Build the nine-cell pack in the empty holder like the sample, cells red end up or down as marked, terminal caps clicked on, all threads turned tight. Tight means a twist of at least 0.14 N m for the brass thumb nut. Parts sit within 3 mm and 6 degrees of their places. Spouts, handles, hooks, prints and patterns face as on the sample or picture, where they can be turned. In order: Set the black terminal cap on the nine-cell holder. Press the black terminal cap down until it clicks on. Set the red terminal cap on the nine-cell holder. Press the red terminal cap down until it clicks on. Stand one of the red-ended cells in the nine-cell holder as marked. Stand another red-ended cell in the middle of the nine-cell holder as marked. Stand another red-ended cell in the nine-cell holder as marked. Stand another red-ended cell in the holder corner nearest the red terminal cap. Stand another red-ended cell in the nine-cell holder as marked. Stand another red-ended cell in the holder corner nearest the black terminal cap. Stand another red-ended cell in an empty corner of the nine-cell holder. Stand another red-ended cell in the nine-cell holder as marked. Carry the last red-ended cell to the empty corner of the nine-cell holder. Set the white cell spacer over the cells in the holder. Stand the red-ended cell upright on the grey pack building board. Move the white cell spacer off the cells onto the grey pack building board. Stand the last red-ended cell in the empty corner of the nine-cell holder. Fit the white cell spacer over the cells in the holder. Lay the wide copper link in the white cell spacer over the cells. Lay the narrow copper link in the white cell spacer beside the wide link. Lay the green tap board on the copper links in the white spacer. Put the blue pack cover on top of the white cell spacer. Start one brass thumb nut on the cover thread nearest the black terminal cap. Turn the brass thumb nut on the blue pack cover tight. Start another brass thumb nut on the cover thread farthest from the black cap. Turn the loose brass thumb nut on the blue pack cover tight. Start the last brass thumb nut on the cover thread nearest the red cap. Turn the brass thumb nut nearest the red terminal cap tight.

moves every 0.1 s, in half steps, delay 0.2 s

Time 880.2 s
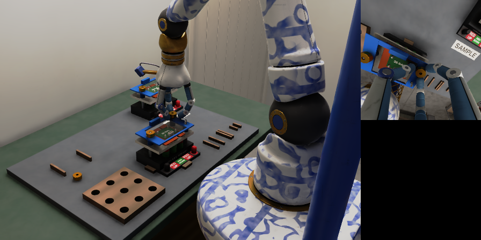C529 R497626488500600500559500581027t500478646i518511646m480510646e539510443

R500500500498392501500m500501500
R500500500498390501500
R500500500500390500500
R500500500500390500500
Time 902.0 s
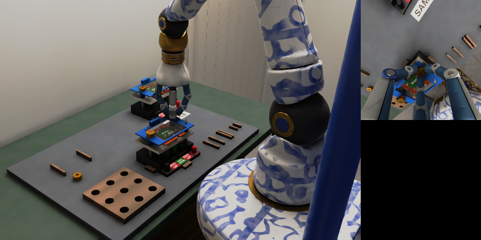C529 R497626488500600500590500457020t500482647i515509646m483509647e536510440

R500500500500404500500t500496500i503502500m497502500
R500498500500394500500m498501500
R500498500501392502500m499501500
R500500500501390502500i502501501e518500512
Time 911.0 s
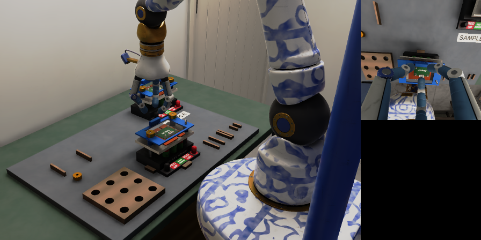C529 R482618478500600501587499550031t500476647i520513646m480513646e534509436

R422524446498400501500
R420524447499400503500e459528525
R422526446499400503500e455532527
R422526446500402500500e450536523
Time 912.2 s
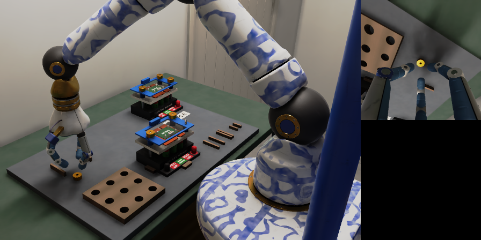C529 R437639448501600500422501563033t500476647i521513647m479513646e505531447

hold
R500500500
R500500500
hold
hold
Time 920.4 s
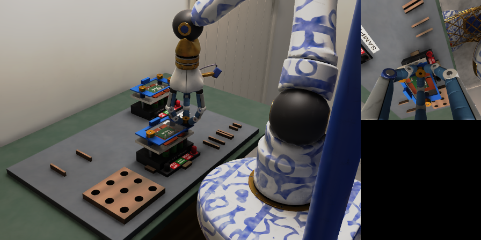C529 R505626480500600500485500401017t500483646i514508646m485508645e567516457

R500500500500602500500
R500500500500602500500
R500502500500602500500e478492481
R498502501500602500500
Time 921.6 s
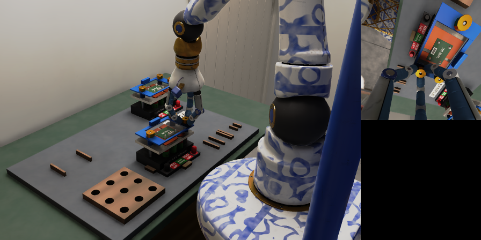C529 R505626480499600500439500579017t500483646i514508646m485508645e551508441

R500500500500602500500
R500502500499602498500
R500502500500602500500
R500500500502602499500
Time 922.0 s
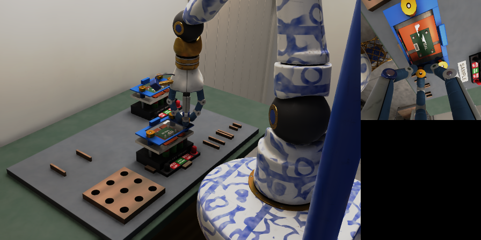C529 R505626480499600500512500599017t500484646i514508646m485509646e549507439

R499500498500602500500
R499502498500602500500
R500500500500602500500
R500500500500602500500e497502499
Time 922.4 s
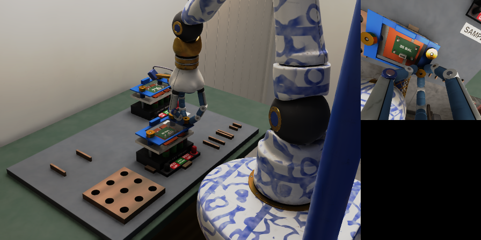C529 R505626480500600500578500563017t500484646i514508646m485509646e546507438

R500502500500602500500
R500502500500604500500
R497500499502596499500
R497500499500560500500
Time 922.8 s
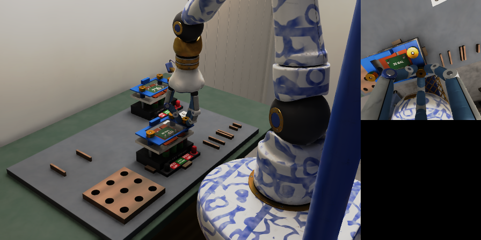C529 R505626481499600500600501491017t500484646i514508646m485509646e545507437

hold
hold
Ri489495495m507493496
Rt500505498i492496496m505495497
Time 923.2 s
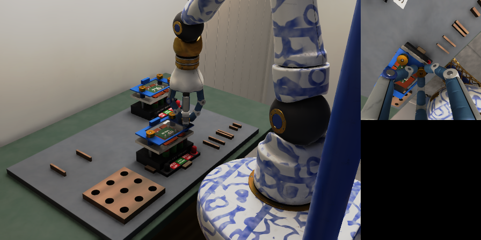C529 R505626481499600500584501447017t500484646i515508646m486509646e544507436

R499502498500494500500t500502499i497499499m502498499
R499502498500488500500t500499500i501500500m500501500
R500500500500474500500t500499500i501500500m499501500
R500500500500456500500t500498500i502500500m498501500
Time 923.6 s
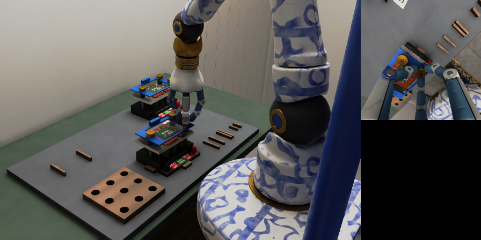C529 R505626480499600500585501448018t500484646i515508646m485509646e544507436

R500502500500428500500t500498500i502501500m498501500
R500502500500404500500t500496500i503501500m497502500
R500500500500392500500t500497500i503501500m498501500
R500498500500390500500i502501500
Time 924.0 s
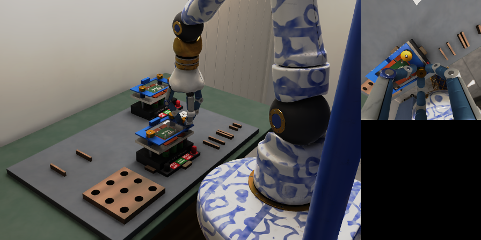C529 R505626480500600500599500489023t500481646i517510647m483510646e545507437

R500498500500390500500t500498500m499500500e514502510
R500500500500392500500i501501500m498500501
R500500500500392500500
R500500500500392500500
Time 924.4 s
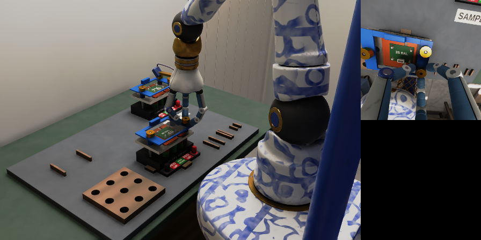C529 R505626480500600500575500566028t500478646i520511647m482511646e547507438

R500500500500390500500
R500500500498390501500
R500500500497392499500e514504515
R500500500500392500500
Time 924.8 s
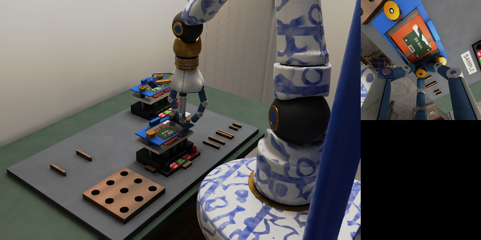C529 R505626480500600501513499599029t500477646i519511646m480511647e549507439

R500500500500390500500
R500500500500390500500
R501500502500392500500e519504518
R502500499500392500500
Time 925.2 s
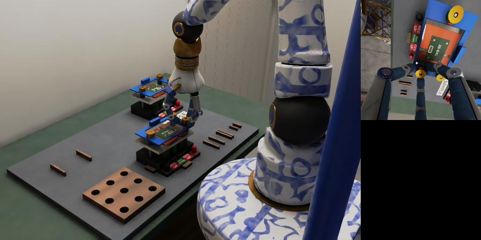C529 R505626480500600500428500570029t500477646i520511646m480511647e552508442

R502500499500392500500
R500500500500392500500
R500498500500390500500
R500498500499390498500e529514529
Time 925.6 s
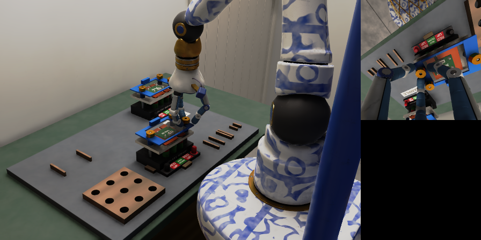C529 R505626480500600500400500505029t500477646i520511646m480511647e555509445

R500500500499392498500m500501500
R500500500500392500500
R500500500500392500500
R500500500500392500500
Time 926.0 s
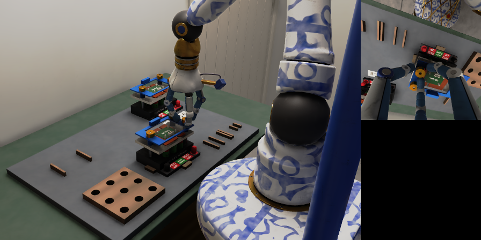C529 R505626480500600500429500430029t500477646i520511646m480511647e561512451

R500500500498392501500e540530543
R502500499500400500500
R501500502500438500500
R500500500500478500500
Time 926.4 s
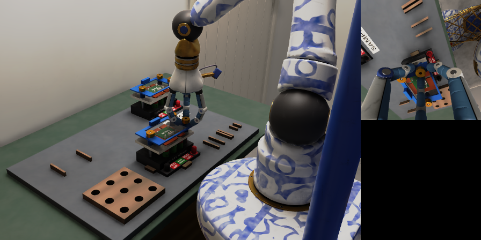C529 R505626480500600500513500401030t500477646i520511646m480512647e570518461

hold
hold
R500496500t500502501i498499500m503498500
R499494503t500504501i496498500m505497500
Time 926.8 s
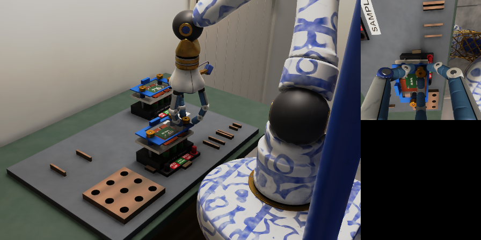C529 R505626480500600500531500405030t500477646i520511646m480512647e571519462

R501496502500502500500
R500500500500506500500t500505500i496498500m505497500
R500500500500518500500t500501499i499500499m501499499
R500500500500534500500t500504498i496498498m505497497
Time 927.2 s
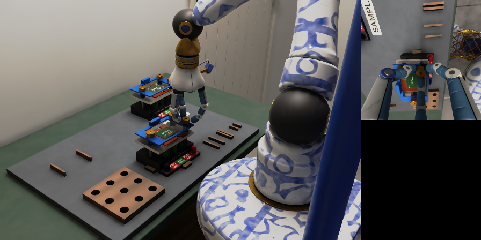C529 R505625480500600500530500405023t500480647i517510647m484510647e571519461

R500500500500564500500t500506497i493496496m508495495
R500500500500590500500t500503499i496498499m505497498
R500498500500600500500t500503499i496498499m505496498
R500498500500600500500t500504498i494498498m506496497
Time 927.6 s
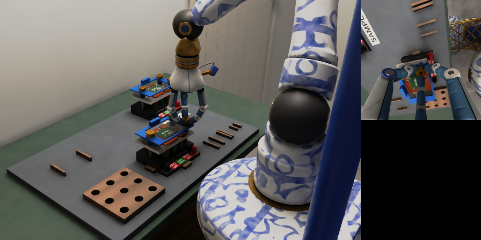C529 R505625480500600500493500400018t500483646i515508646m486509646e567515456

R500500500500600500500t500505498i493497497m507495497
R500500500500602500500t500506497i492496496m508494496e475488476
R500498500500602500500t500507497i491496495m509494495
R501498502500602500500m509494495
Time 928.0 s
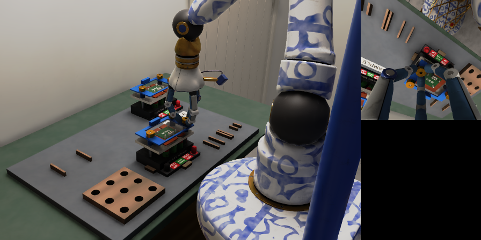C529 R505625480500600500426500433018t500483646i515508646m486509646e560511449

R500500500500602500500
R500498500500602500500m509493495
R500498500500602500500
R500500500500602500500
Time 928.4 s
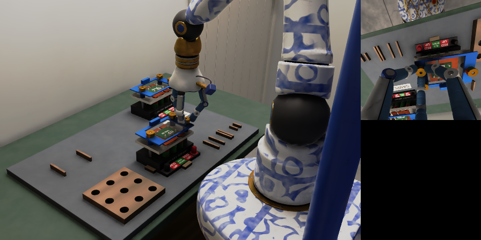C529 R505625480500600500400500495017t500483646i515508645m486509646e556509445

R500498500500602500500
R500498500500602500500
R500500500500602500500e492498495
R500498500500602500500
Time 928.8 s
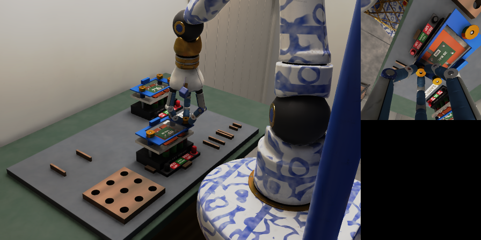C529 R505625480500600500425500566017t500483646i515508645m486509646e552508441

R501498502500602500500
R500498500500602500500
R500498500500602500500
R500500500500602500500
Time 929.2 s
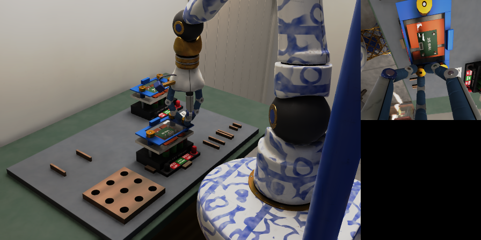C529 R505625481500600500493500600017t500483646i515508645m486508646e550507440

R501498502500602500500
R501498502500602500500
R498500501502602499500
R498498501502602499500
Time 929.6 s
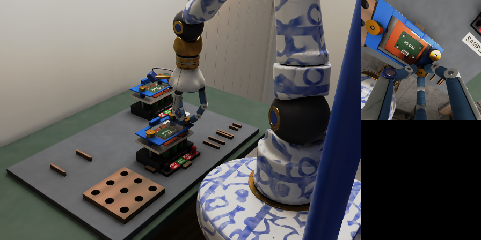C529 R506625481500600500565501576017t500483646i515508645m486508646e547507438

R500498500500602500500e498500497
R501500502500602500500
R501498502500602500500
R498498501502596499500
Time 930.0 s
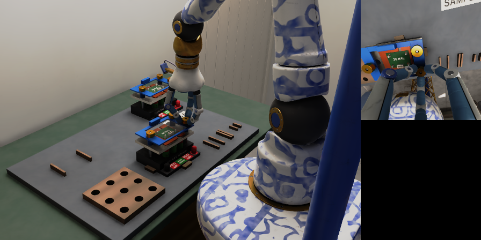C529 R505625480500600500600500510017t500483646i514508645m486508646e546507437

R499500503502560499500
R501498502500520500500
hold
hold
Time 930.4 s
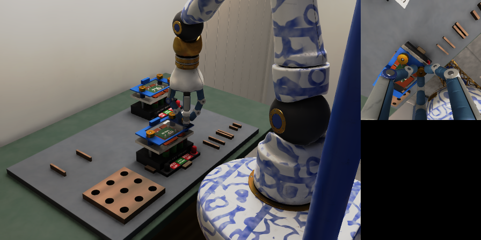C529 R505625481500600500585500448017t500484646i514508645m485509646e544507436

R500498500500496500500t500505498i495497498m508495496
R500498500500488500500t500502499i498499499m503498499
R501500502500474500500t500499500i501500500m499500500
R501500502500456500500t500499500i501500500m499501500
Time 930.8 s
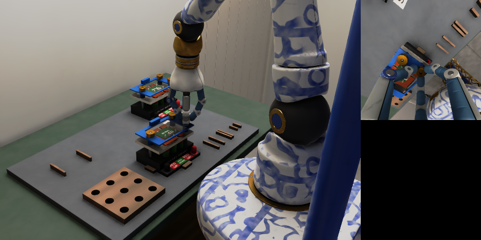C529 R505625481500600500585500447017t500483646i514509645m485508646e545507436

R500500500500428500500t500498500i502501500m499501500
R500500500500404500500t500498500i502501500m499502500
R500500500500394500500t500497500i503501500m498502500
R500498500500390500500i501501500e513502508
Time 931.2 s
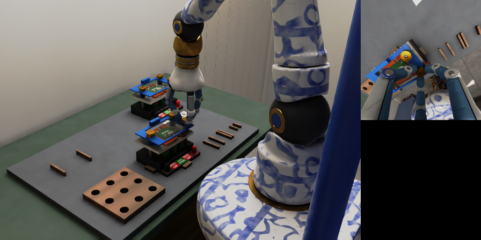C529 R505625481500600500598500479021t500482646i516509646m483509647e545507436

R500498500500390500500t500498500i501501500m498501499
R500500500500392500500t500498500i502501501m498501500
R500500500500392500500
R502500499498392501500
